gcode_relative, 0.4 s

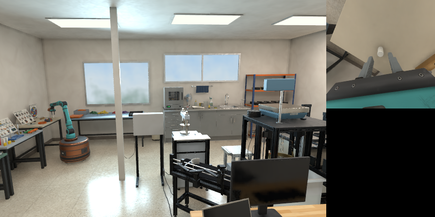R 462 -587 79, 0 0 -100, 80 61 0, 42. Base. Camera -508 4426 897, -33 -93 -16, -94 33 -1

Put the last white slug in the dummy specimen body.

G91 G1 X-1.0 Y0.7 Z-23.5
